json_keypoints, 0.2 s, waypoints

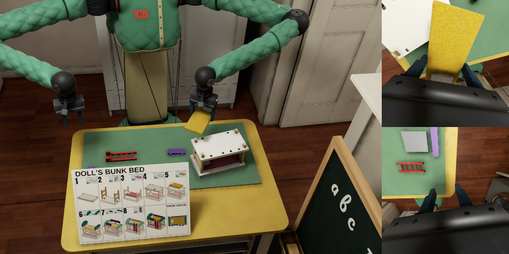R 634 -417 231, 0 0 -100, 7 -100 0, 47. L 687 120 211, 0 0 -100, -62 -78 0, 83. Base. Camera 1832 -283 1360, -67 21 -71, 26 97 4
{"right": {"points": [634.0, -416.9, 351.4, 631.6, -383.6, 231.4, 636.5, -450.0, 231.4]}, "left": {"points": [686.4, 119.7, 330.7, 654.6, 79.5, 210.6, 718.5, 160.3, 210.8]}, "base": [0.0, 0.0, 0.000]}

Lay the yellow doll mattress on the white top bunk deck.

{"right": {"points": [633.4, -416.5, 349.6, 630.9, -383.3, 229.6, 635.8, -449.7, 229.6]}, "left": {"points": [699.2, 123.4, 341.5, 683.5, 80.8, 221.3, 716.9, 166.2, 221.6]}}
